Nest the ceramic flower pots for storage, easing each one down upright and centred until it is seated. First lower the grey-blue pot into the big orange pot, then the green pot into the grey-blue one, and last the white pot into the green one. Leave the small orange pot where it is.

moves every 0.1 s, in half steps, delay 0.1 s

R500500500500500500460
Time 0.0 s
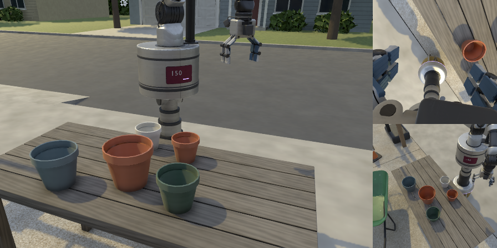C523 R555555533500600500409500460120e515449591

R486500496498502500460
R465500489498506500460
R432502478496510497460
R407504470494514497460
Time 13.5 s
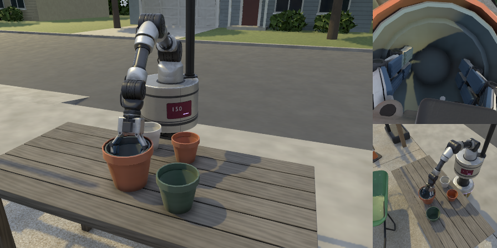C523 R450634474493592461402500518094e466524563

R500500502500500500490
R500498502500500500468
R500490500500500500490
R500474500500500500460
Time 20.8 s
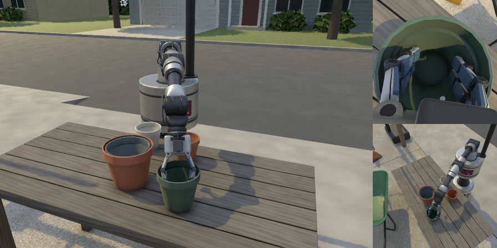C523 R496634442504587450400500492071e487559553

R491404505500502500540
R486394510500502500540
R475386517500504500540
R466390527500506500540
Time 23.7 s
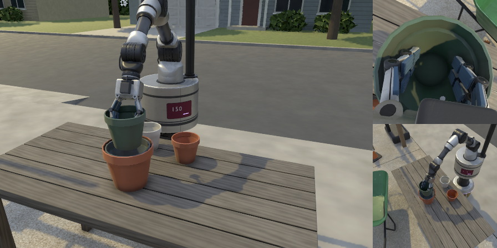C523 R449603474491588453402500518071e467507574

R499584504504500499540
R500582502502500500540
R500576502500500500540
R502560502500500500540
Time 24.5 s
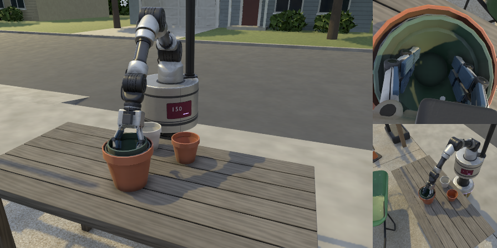C523 R449629475492589456402500518071e466520565

R500518502500500500540
R500512502500500500540
R500512502502500500540
R500510502502500498540
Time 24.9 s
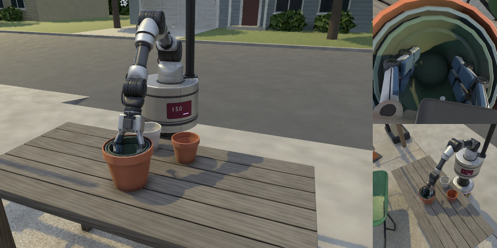C523 R449632475491589455402499518072e466521564

R502510502502500498540
R502510502500500498540
R502510502500500498540
R502510502502500498540
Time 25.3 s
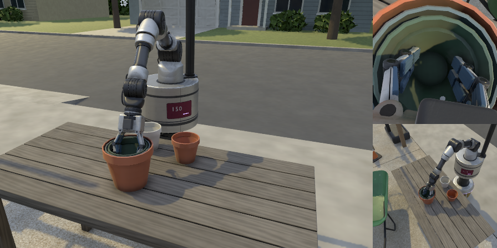C523 R449632474491589455402499517073e466521564

R502510502502500498540
R502510502500500498540
R502508502500500498540
R502508502500500498540
R502508502500500498540
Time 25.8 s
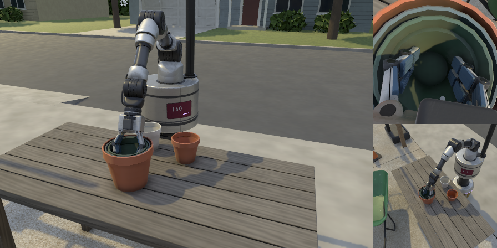C523 R449632474491589455402499517073e466521564

R502508502500500498540
R502508502500500498540
R502508502500500498490
R502506502500500498490
R502504502500500498490
R502502502500500498490
R500490502500500500490
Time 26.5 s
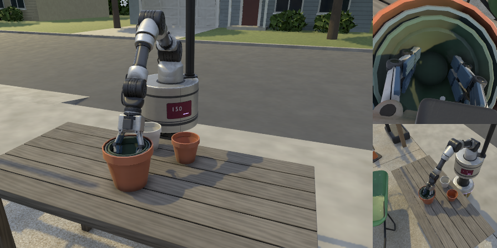C523 R449633475492589456402500517063e466521564

R500466500500500500490
R500440500500500500475
R502414502
R504404517504500499500
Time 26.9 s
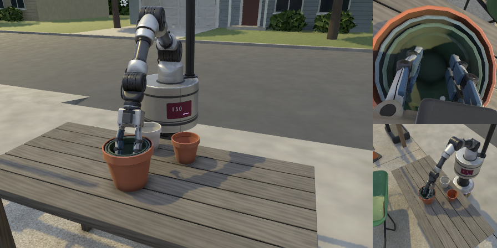C523 R449622475492589455402500518043e466515568

R506408545508500499500
R509428574512502498500
R512454597517502496500
R515476607519502497500
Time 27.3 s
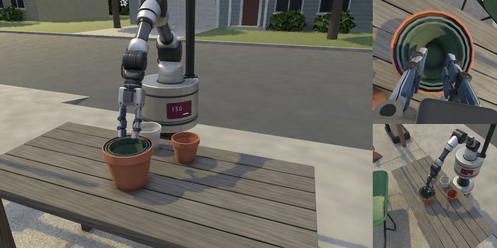C523 R451607487493592462402500518036e468501578

R516492613521502497500
R517500618521502495500
R517504618521502495500
R517508618521502495500
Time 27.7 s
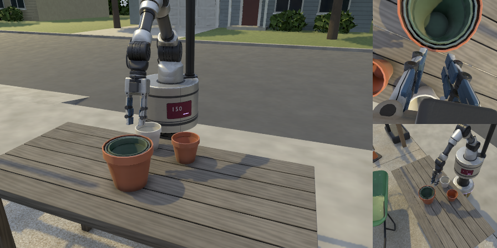C523 R454606507494596472402500519036e469494586

R517510618521502495500
R517514618521502495500
R516518615521502495500
R514528609521502497500
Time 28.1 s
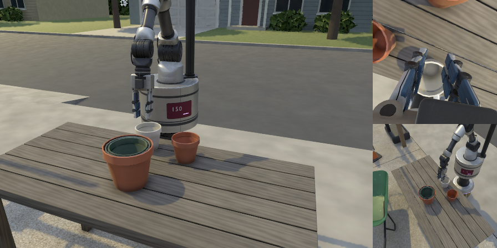C523 R457608529497599484402500521036e470487595

R512538599519502497500
R511544578515500496500
R507542550510500497500
R505532523
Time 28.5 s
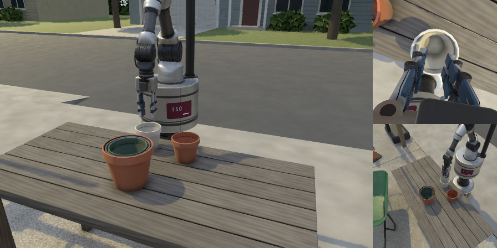C523 R459616548499600496402500521036e470486598

R501516506
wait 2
R500500500
R500502500
R498520498
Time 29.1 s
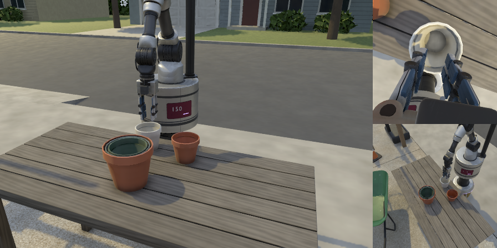C523 R459618549499600497402500521036e470486597

R499542494
R498568488
R498582486
R497586492
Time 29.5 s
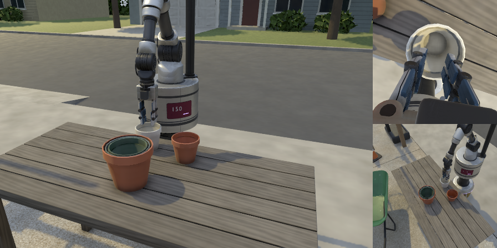C523 R459627547499600497402500521036e468493587

R499582496
R500566498
R500546498498500500540
R500526500498500500540
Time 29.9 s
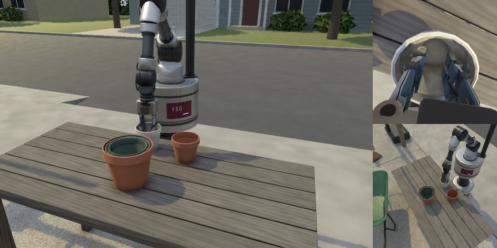C523 R459642546499600497402500521036e466502578

R500512502500500500540
R500504502500500500540
R500502500500500500540
R500502500500500500540
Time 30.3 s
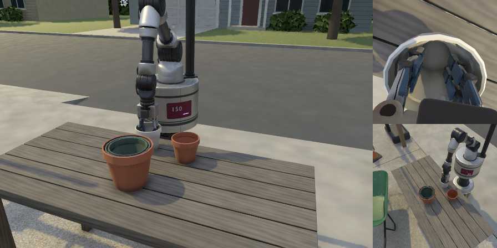C523 R459645546499600496402500521053e465504577

R500500500500500500540
R500500500500500500540
R500500500500500500540
R500500500500500500540
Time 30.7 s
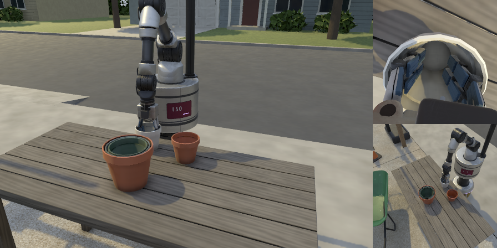C523 R459645546499600496402500521058e465504577

R500500500500500500540
R500498500500500500540
R500498500500500500540
R500498500500500500540
R500498500500500500540
R500494500500500500540
R500480500500500500540
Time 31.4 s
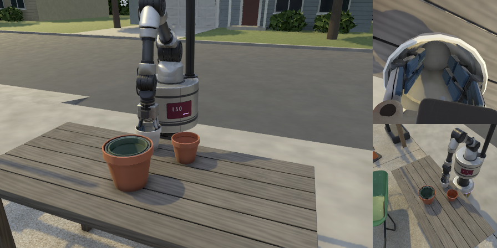C523 R459645546499600496402500521058e465504577

R500462500500500500540
R500442498500500500540
R499426492500500500540
R496410483500500500540
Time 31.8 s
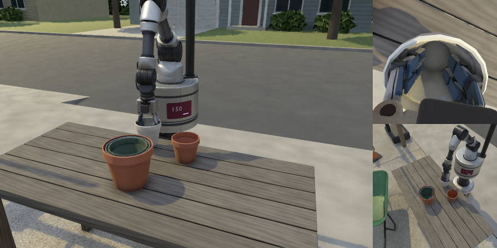C523 R459637546499600496402500521059e466499581

R496402471500500500540
R494400455500500500540
R493406440502498500540
R489416424500498500540
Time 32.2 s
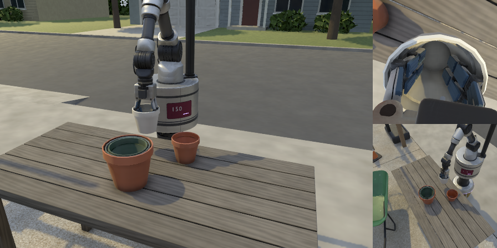C523 R458616538499600497402500521059e469489592

R487426411500498500540
R486442401500500500540
R485454395500500500540
R486466389498498500540
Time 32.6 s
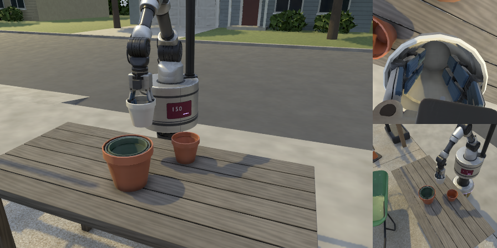C523 R455603519499600497402500520059e469493588

R486474389498498500540
R484482387498498500540
R484488387498498500540
R484494389498498500540
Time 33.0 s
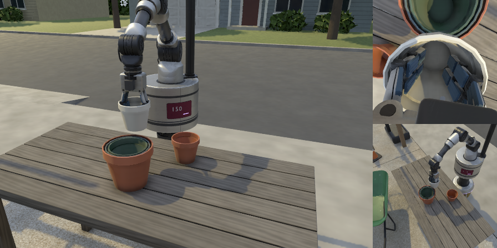C523 R453600501499600497402500519059e468501578

R487498395498498500540
R489502409498498502540
R491502426496498501540
R493506449496500501540
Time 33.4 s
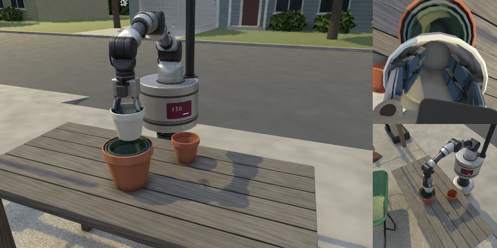C523 R450600480499600498402500518059e465526562

R494508469498500500540
R498504486498500500540
R499500494498500500540
R500496500498500500540
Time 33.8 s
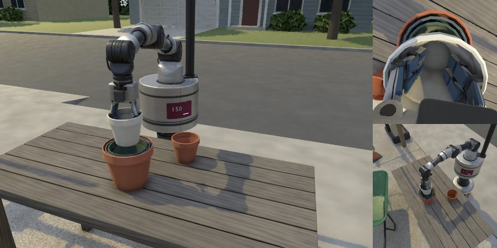C523 R450601476500600497402500518059e465534559

R500498500500500500540
R500498500500500500540
R500498500500500500540
R500496500500500500540
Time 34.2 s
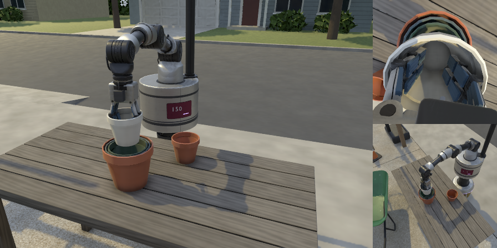C523 R450602476500600497402500518059e465535559

R500498500500500500540
R500500500500500500540
R500498500500500500540
R500496500500500500540
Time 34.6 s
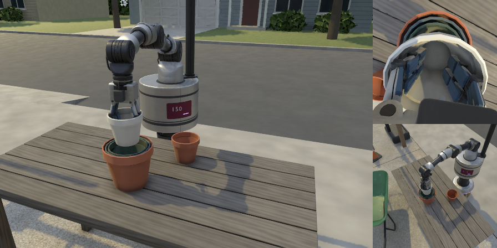C523 R450601476500600497402500518059e465535559

R500498500500500500540
R500498502500500500540
R500498502500500500540
R500498500500500500540
